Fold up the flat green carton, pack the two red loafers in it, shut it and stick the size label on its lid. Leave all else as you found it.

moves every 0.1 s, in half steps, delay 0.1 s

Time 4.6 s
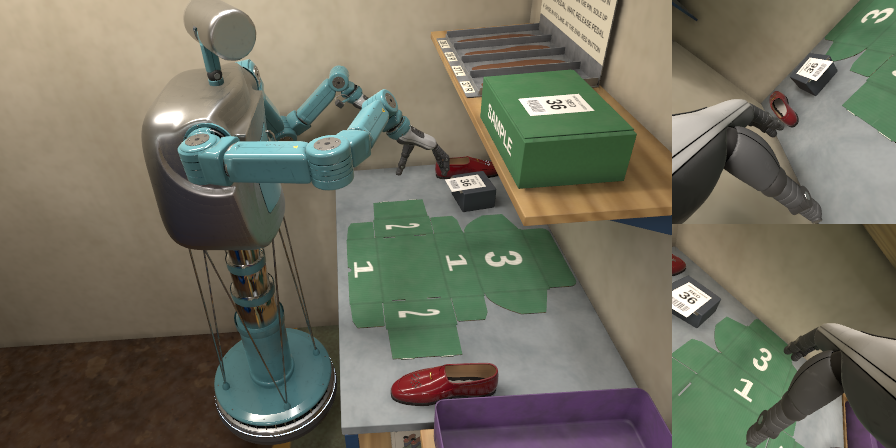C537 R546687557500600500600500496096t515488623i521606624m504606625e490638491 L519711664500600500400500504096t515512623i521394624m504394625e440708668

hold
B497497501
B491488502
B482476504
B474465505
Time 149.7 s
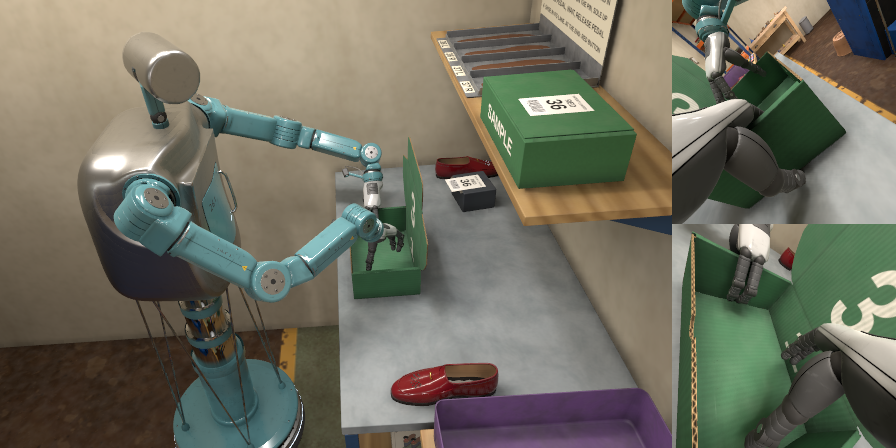C537 R518741538500600501570499571093t515486622i521593626m504595625e448701472 L512752588501599485496515599047t515483624i521421625m504421625e448686629

R498450499t500513502i500489500m500488500 L496448500
R490452494t500513501i500489500m500490500e509488482 L491438499
R476456486501502498500t500510500i500495500m500495500 L488432497
R459462475502506497500t500508499i500497500m500497500 L483430490499500502500
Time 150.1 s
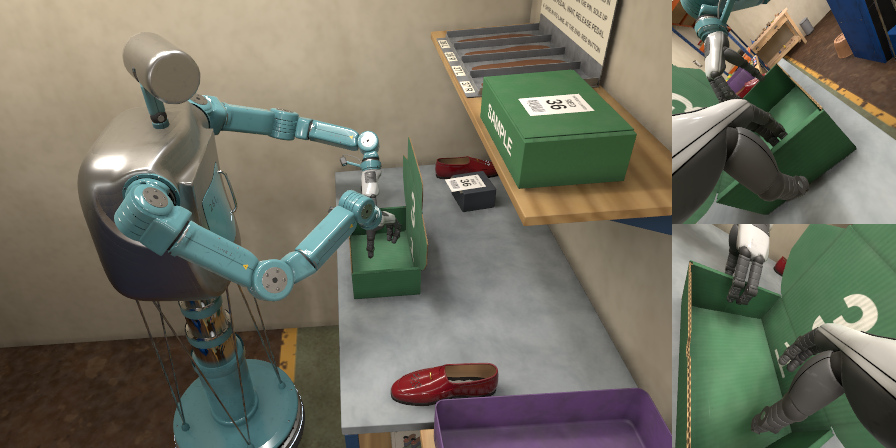C537 R517732537501600501570499571067t515500625i521582625m504582625e450699470 L511741588501599485496515599051t515486624i521420625m504420625e447683635

R444466469504508498500t500510500 L478434478
R437468465505510496500t500503500 L467452450502500501500
R434468466505510496500t500505500i500495500m500497500 L453470423503502502500
R435466468505510496500t500501500i501500500m500499500 L445484409504502500500
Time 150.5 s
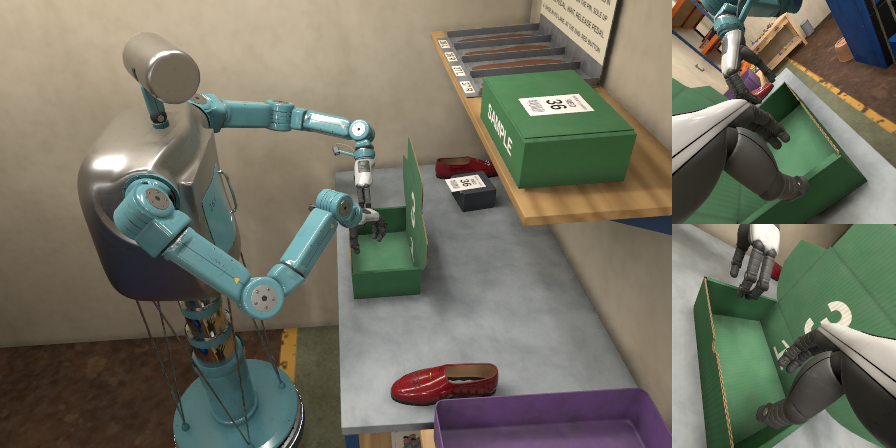C537 R505724530504600504574495567057t515508625i521580625m504581625e445703460 L505730580500599486496514599051t515486624i521420625m504420625e444679641

R437464469505510496500t500504500i500501500 L442490410
R438466470504510498500t500503500i500499500m500499500 L439492410
R442468472501508498500t501511499i500494499m500497499 L438492412
R450472475501506498500t500501500i500500499m500501500 L446492423496498500500
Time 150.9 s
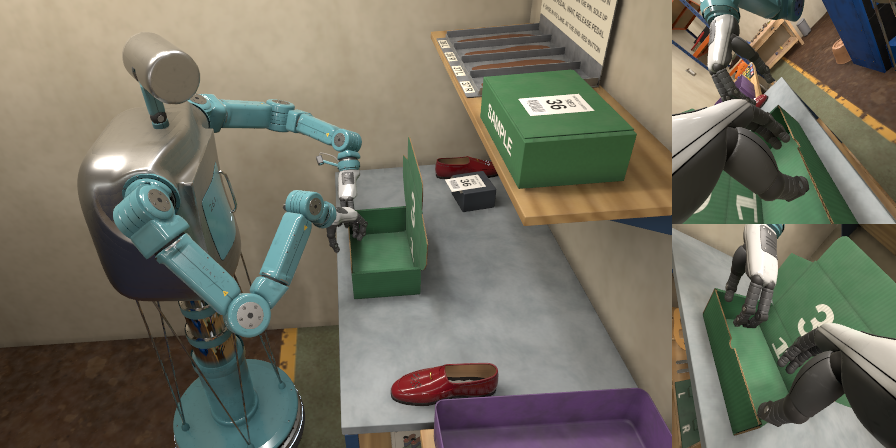C537 R490716523508599506579490560049t515514624i521577625m504578625e437707451 L491727559500599488497512599051t515486624i521420625m504420625e444679641

R462478478499506497500t500499500i500503500 L457492439493498500500
R478490487t500497500 L476494467
Rt500499500 L491498488
hold
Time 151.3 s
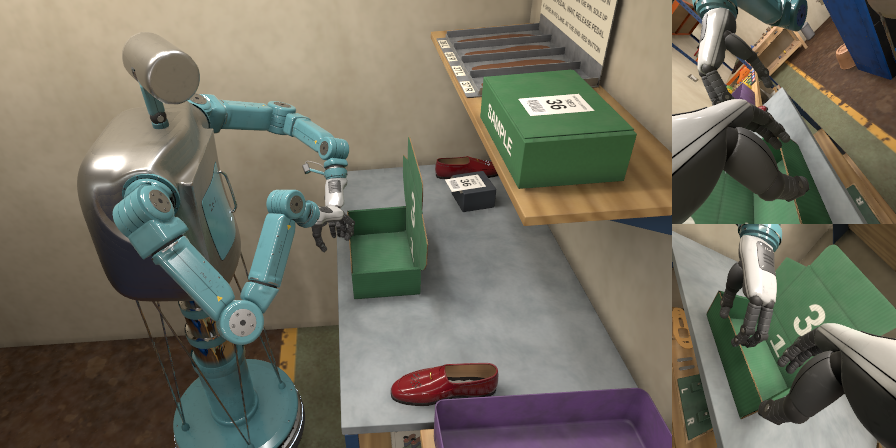C537 R485713520510599506581489558051t515513624i521580625m504580625e435707448 L485726551500599485496515599051t515486624i521420625m504420625e445680639

hold
hold
B501498499
B504492498
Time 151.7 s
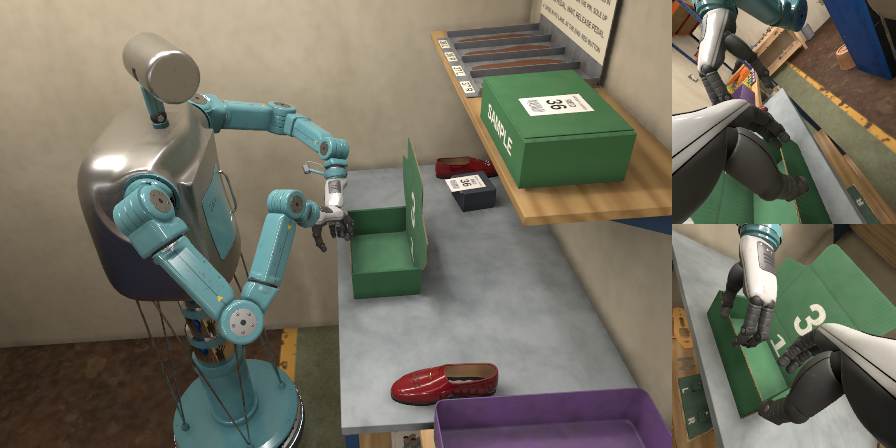C537 R485713520509599506581489558052t515513624i521580625m504580625e435707448 L485726551500599485496515599051t515486624i521420625m504420625e445680639

B508483495
R502500497 B512474493
B516465490
B520457488
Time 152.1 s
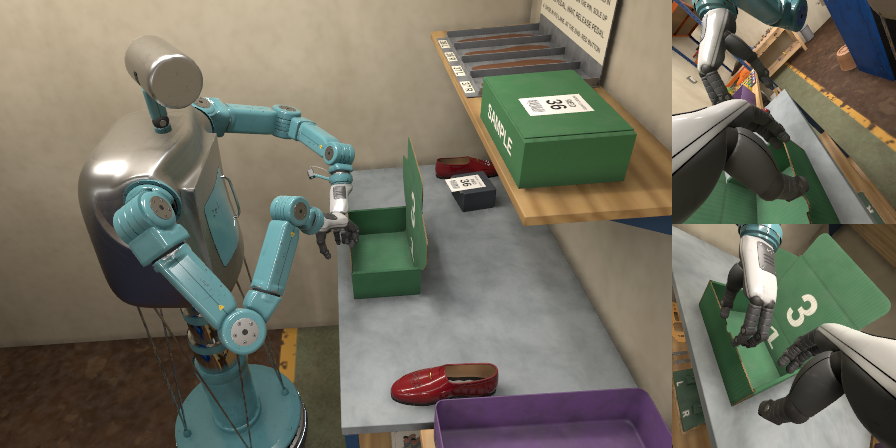C537 R490713508509599505582489557052t515513624i521580625m504580625e438707436 L490726538500599485498515599051t515486624i521420625m504420625e452680627

B523451487
B525446485
B526442484
B527440483
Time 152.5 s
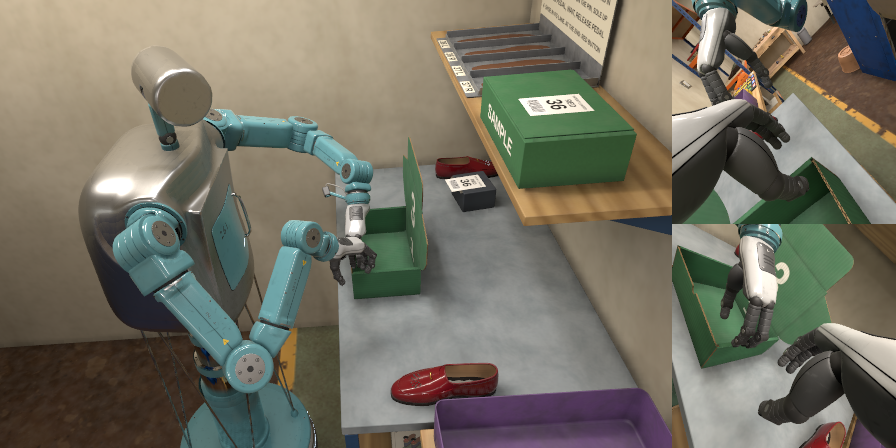C537 R498713484510599505584489553052t515513624i521580625m504580625e443707418 L500726514499599485502515599051t515486624i521420625m504420625e463680608

B528439483
B528438483
B527439483
B526442484
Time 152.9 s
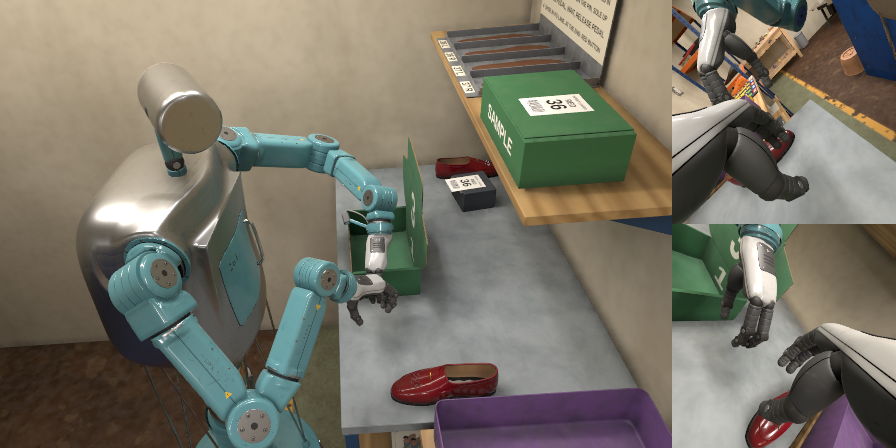C537 R507713451510599505586489549052t515513624i521580625m504580625e449707388 L511726481498599485507515599051t515486624i521420625m504420625e478680577

B524447485
B522453487
B519459488
B516466490
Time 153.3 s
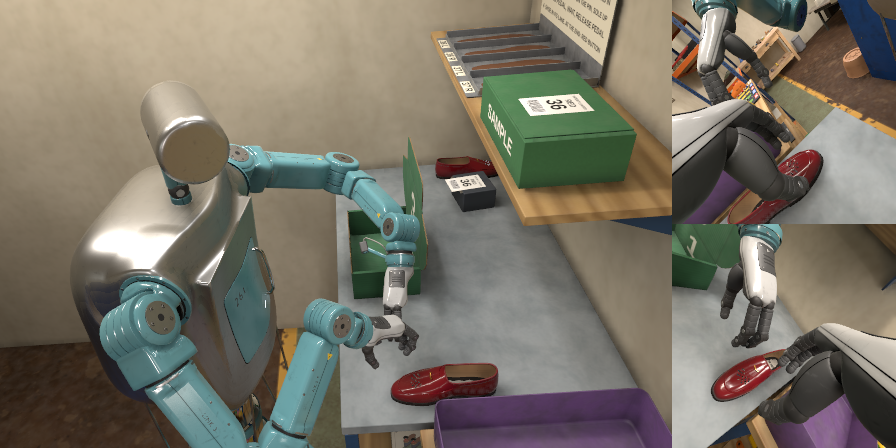C537 R514713420510599504589489545052t515513624i521580625m504580625e453707356 L519726450498599485512515598051t515486624i521420625m504420625e493680544

B512474493
B508483496
B504492498
hold
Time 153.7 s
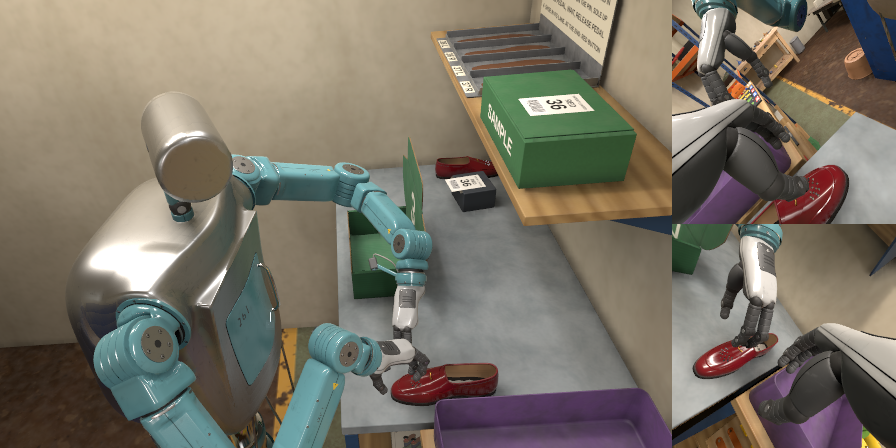C537 R516713409510599504589489544052t515513624i521580625m504580625e454707348 L521726439497599485513515598051t515486624i521420625m504420625e497680534

hold
hold
hold
L532514505507494500500t500501500i500499500m500499500
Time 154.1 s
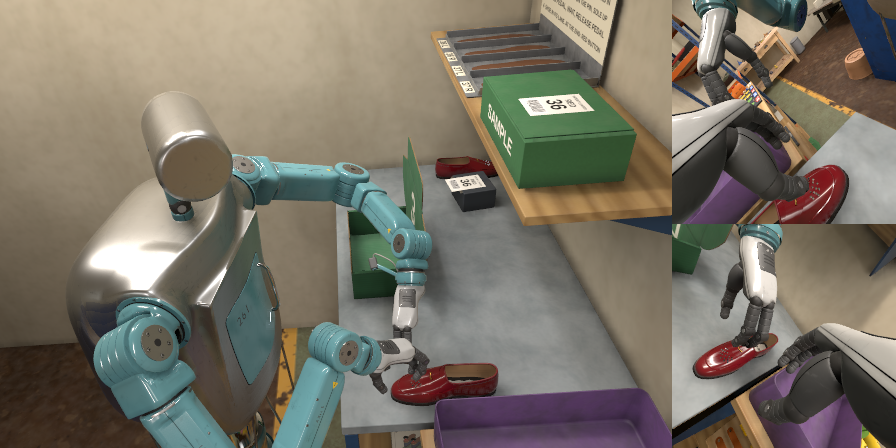C537 R516713410510599504589489543052t515513624i521580625m504580625e454707347 L521726440498599485513515598051t515486624i521420625m504420625e497680534

L566528511514488499500t500507500i500493500m500494500
L584534499517484499500t500512500i500488500m500488500
L587536482520482498500t500516500i500484500m500484500
L578536474518484497500t500513500i500488500m500487500
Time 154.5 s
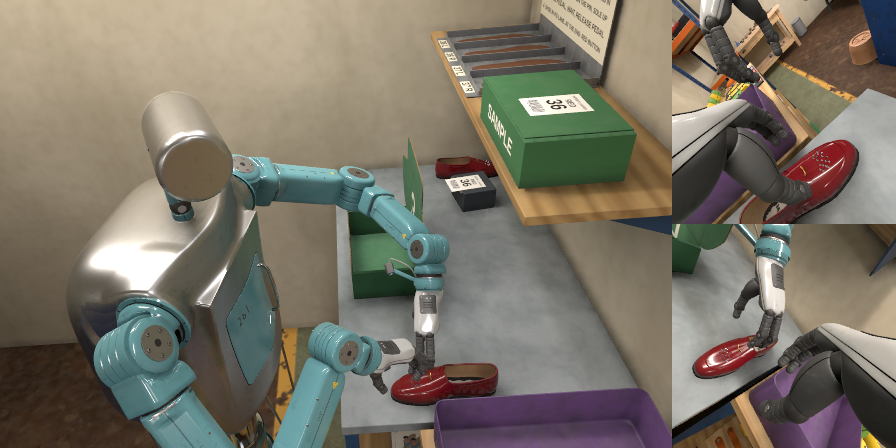C537 R516713410510599504589489543052t515513624i521580625m504580625e454707347 L537733440499600496503504600074t515497624i521408625m504408625e502680525

L563530477515488498500
L536518486
L513506494504498498500
hold
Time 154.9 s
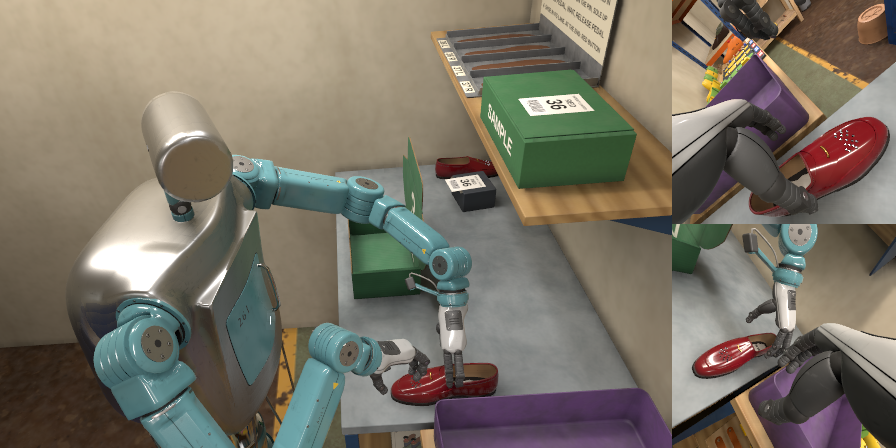C537 R516713410510599504589489543052t515513624i521580625m504580625e454707347 L546737437500600504497496600089t515505624i521402625m504401625e505679515

hold
hold
L500530500t501493500i500505500m500506500
L502560501
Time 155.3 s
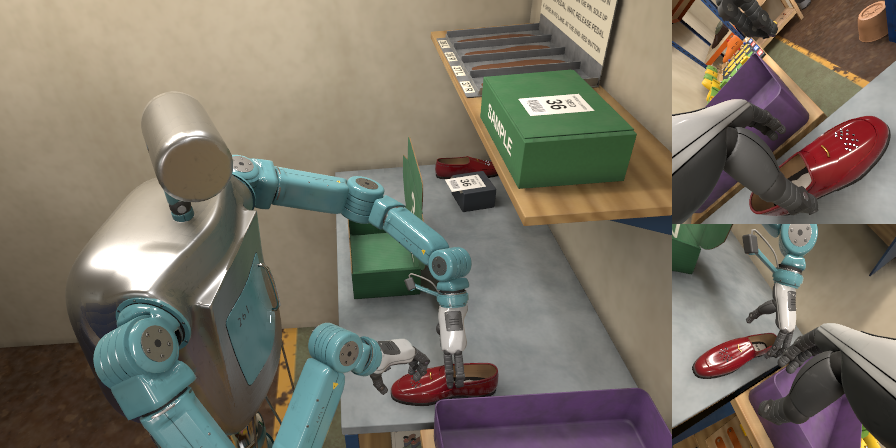C537 R516713410510599504589489543052t515513624i521580625m504580625e454707347 L546737437500600504497496600089t515505624i521402625m504401625e505679515

L500570500t500494500i500505500m500506500
L501562498t500494500i500505500m500505500
L500552500500500500500t500493500i500505500m500505500
L500542500i500505500m500505500
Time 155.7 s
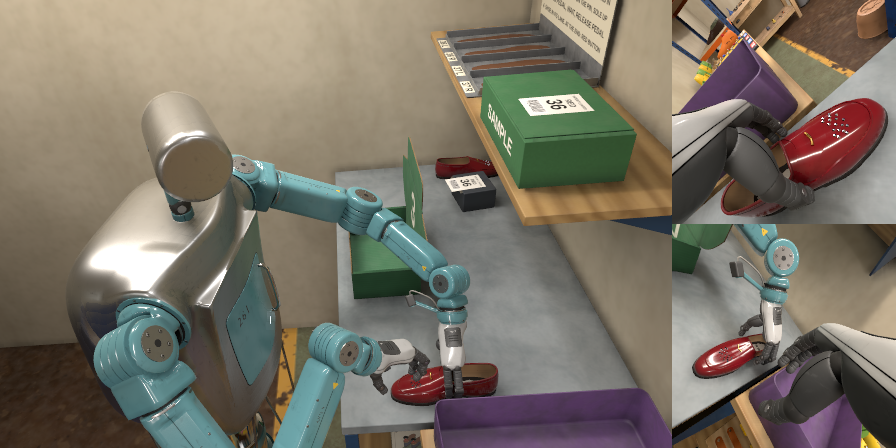C537 R516713410510599504589489543052t515513624i521580625m504580625e454707347 L546751437500600504497496600072t515496624i521409625m504409625e503685512

L500526500t500499500i500505500m500505500
Li500505500m500505500
Li500505500m500505500
L500500500i500505500m500505500
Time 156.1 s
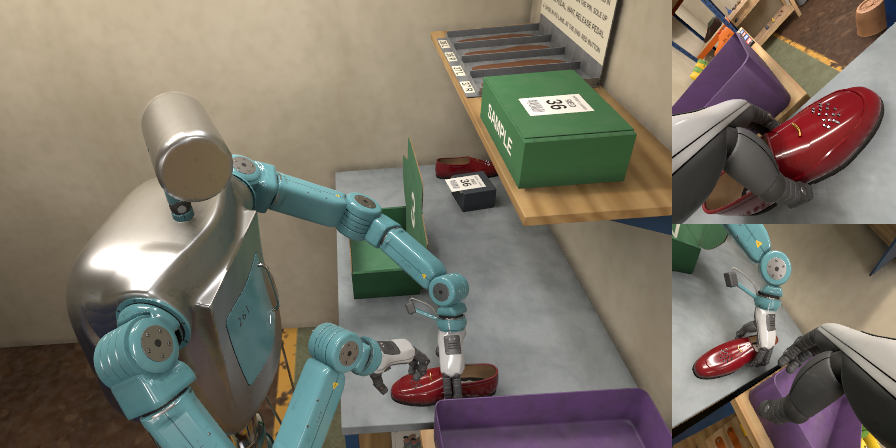C537 R516713410510599504589489543052t515513624i521580625m504580625e454707347 L546755437500600504498496600064t515495624i521415625m504415625e502688510

Li500505500m500505500
Li501500500m500505500
Lt500491500i500504500m500501500
Lt501477499i500512499m500504499
Lt502465495i499520497m500508498
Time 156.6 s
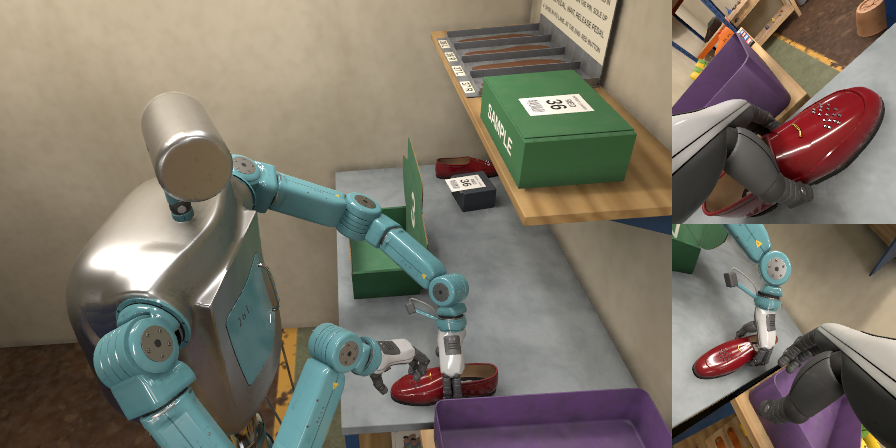C537 R516713410510599504589489543052t515513624i521580625m504580625e454707347 L546755437500600504497496600059t515493624i521418625m504419625e502688510

Lt502464494i499522496m500511498
Lt503464493i499525495m500514497
hold
Lm501513497
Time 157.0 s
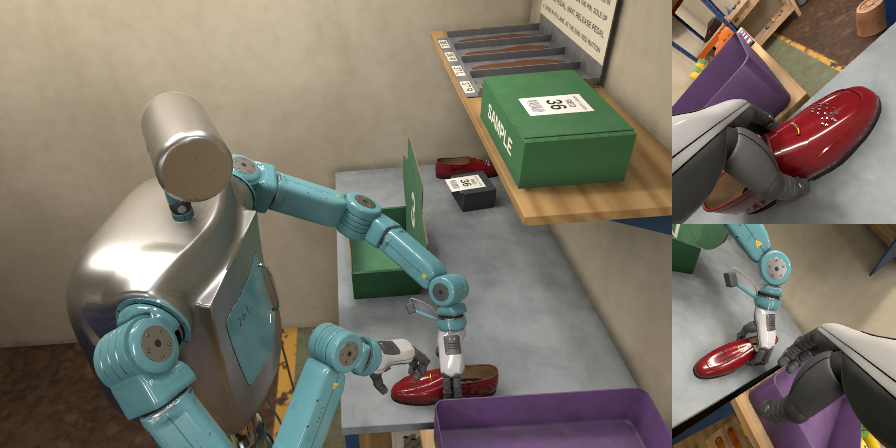C537 R516713410510599504589489543052t515513624i521580625m504580625e454707347 L546755437500600504497496600053t515488624i520420625m504421625e502688510

hold
L500502500
L500500500
L500496500
L500486500
L500466500
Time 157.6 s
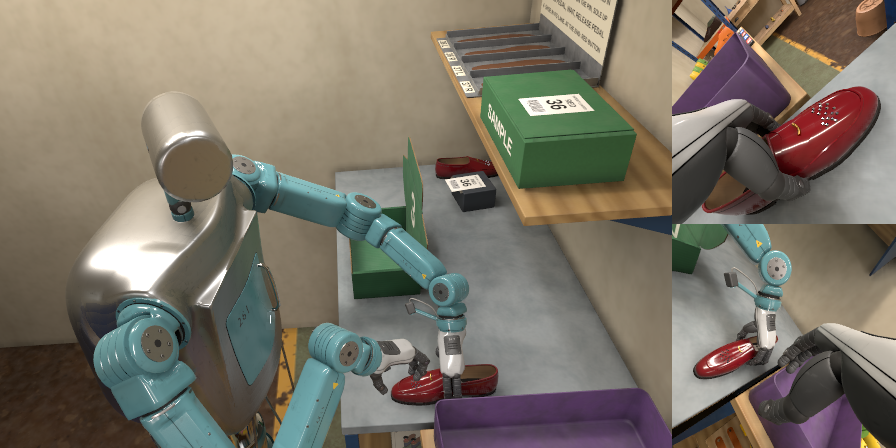C537 R516713410510599504589489543052t515513624i521580625m504580625e454707347 L546755437500600504497496600051t515488624i520421625m504422625e502688510

L500448500
L500430500
L500418500
L500414500
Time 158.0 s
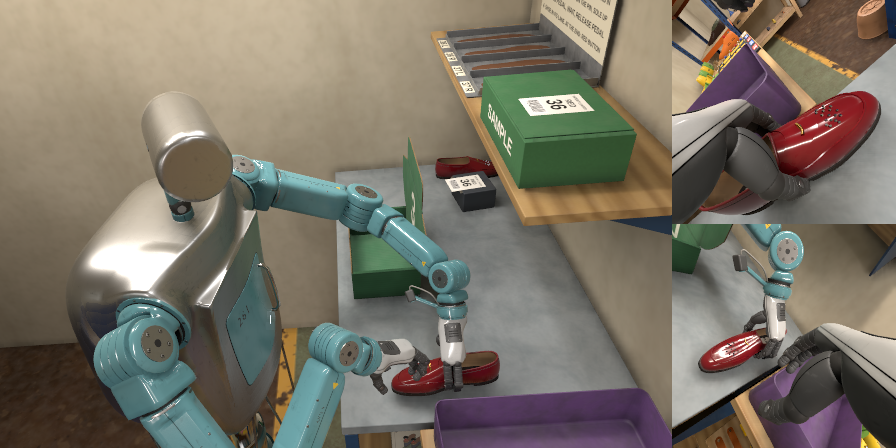C537 R516713410510599504589489543052t515513624i521580625m504580625e454707347 L546741437500600504497496600051t515488624i520422625m504422625e504681514

L500422500
L501450498
L500480500
hold
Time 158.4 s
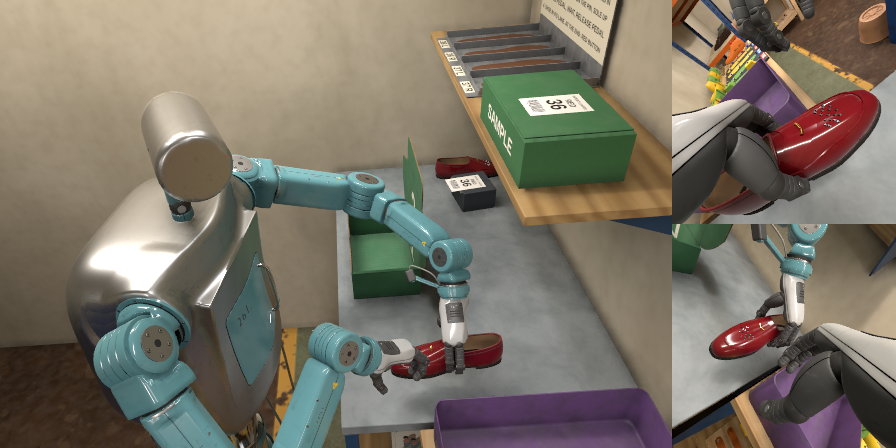C537 R516713410510599504589489543052t515513624i521580625m504580625e454707347 L546730437500600504497496600051t515488624i520422625m504422625e505677516

hold
L490476508485500502500
L479456520469498505500
L461452538464494506500
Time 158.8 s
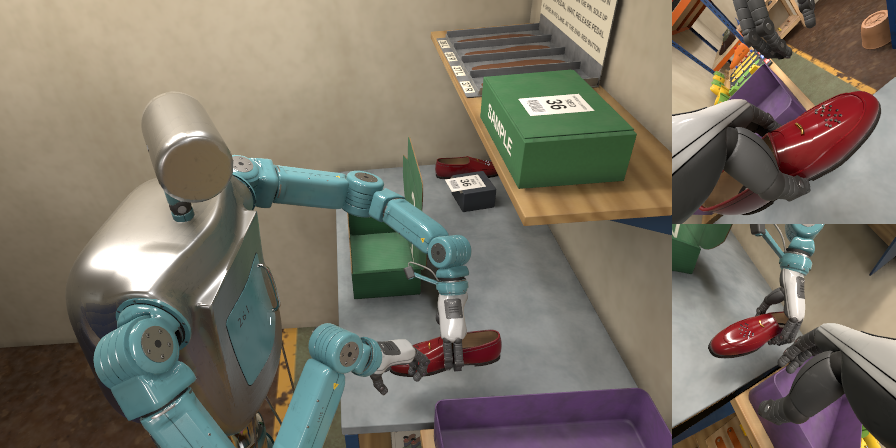C537 R516713410510599504589489543052t515513624i521580625m504580625e454707347 L544726438499600493497507600051t515488624i520422625m504422625e503678522

L444462551464488509500
L432470564470482512500t501467492i500522495m500510498
L426476574473478514500
L425482583479474516500
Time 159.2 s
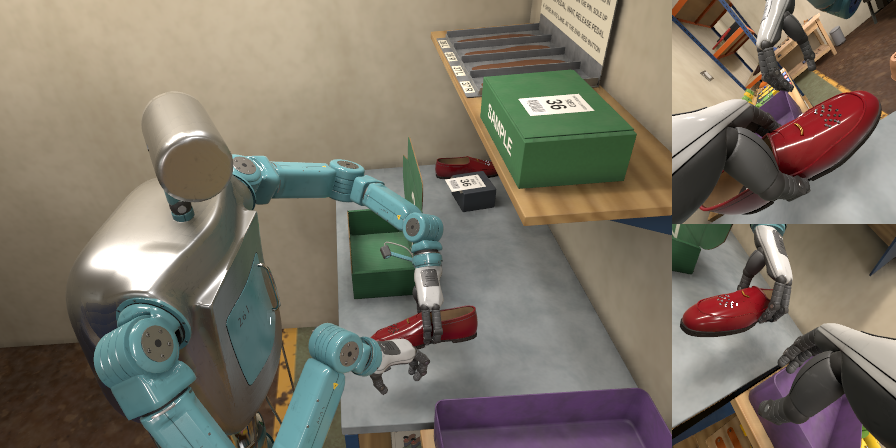C537 R516713410510599504589489544052t515513624i521580625m504580625e454707347 L530719450494595471484528595051t514488624i521422625m504422625e490680545

L427486587483472518500
L434488591489472519500
L439490594491472518500
L446490598496470519500t504468493
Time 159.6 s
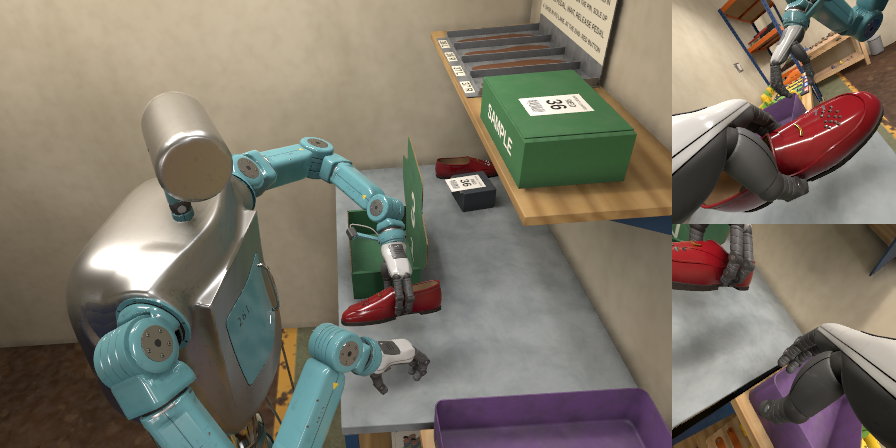C537 R516713410510599504589489544052t515513624i521580625m504580625e454707347 L518717466491592461464534587051t513487624i521422625m504422625e475674561

L451490601498470520500
L459486604499468521500
L465486605502468520500
L472488606505468519500
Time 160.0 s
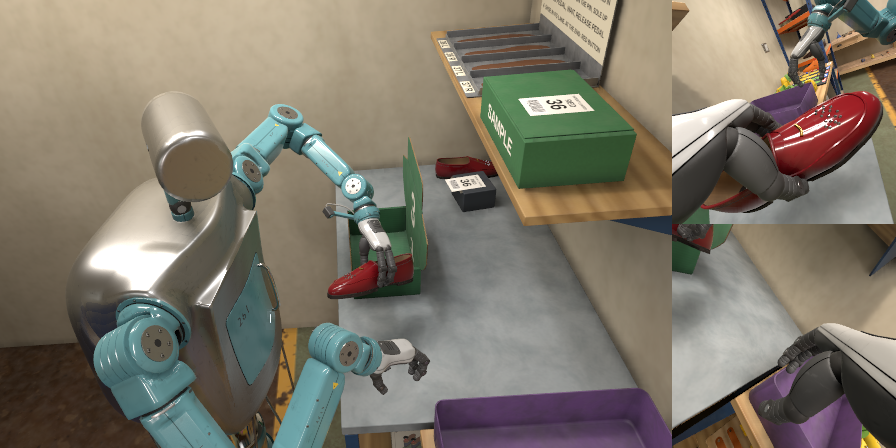C537 R516713410510599504589489543052t515513624i521580625m504580625e454707347 L507714490488590457438527574051t514488624i521422625m504422625e452649574

L479488606507466520500e428422504
L486486601509466520500e434436498
L493486598510468518500e446442493
L497490596513468517500
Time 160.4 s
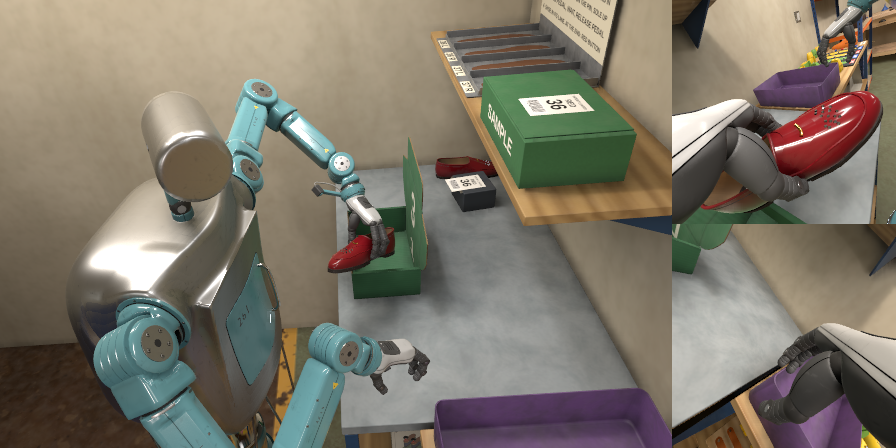C537 R516713410510599504589489543052t515513624i521580625m504580625e454707347 L504712509487590459422516560051t514488624i521422625m504422625e441638574

L502492594515468518500t505467493
L506494587516468516500
L511496583518470513500
L512502577521470512500
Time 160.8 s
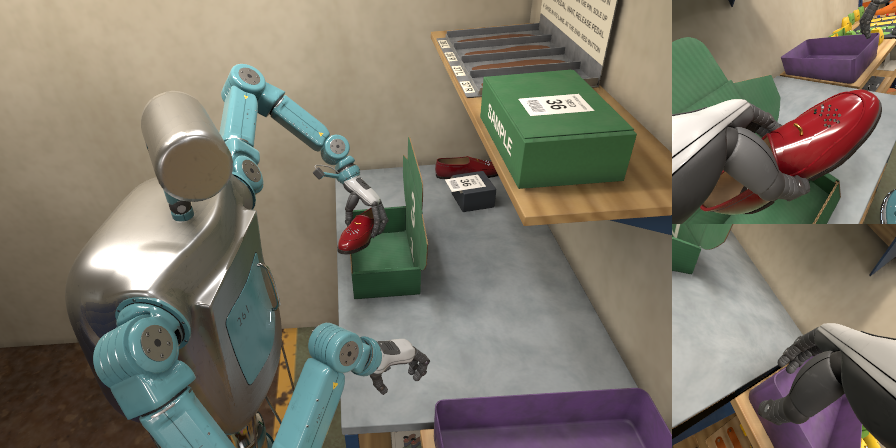C537 R516713410510599504589489543052t515513624i521580625m504580625e454707347 L505711530485593467408499538051t515488624i521422625m504422625e435624571

L515506572522470511500
L516512563523470509500
L516516556526472506500
L514524548527474505500
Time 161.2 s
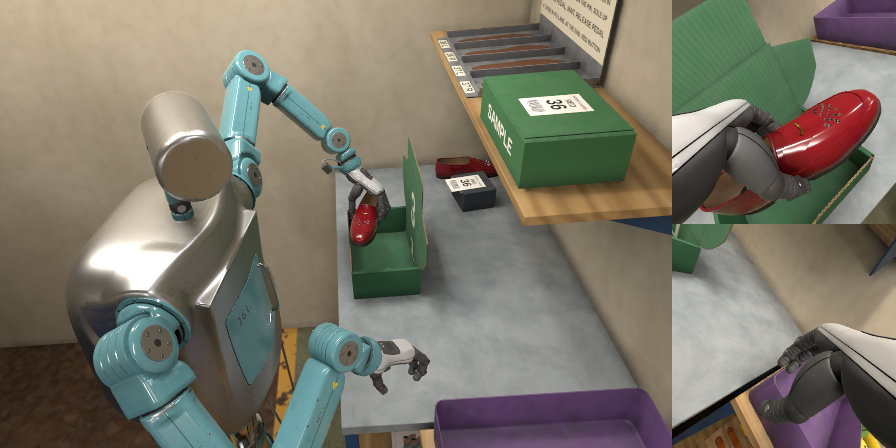C537 R516713410510599504589489543052t515513624i521580625m504580625e454707347 L508713545484597479402488516051t516488624i521422625m504422625e442614566

L511532537528474503500
L507542527528476500500
L503546518526480499500e595484454
L501532510517486499500e560500473
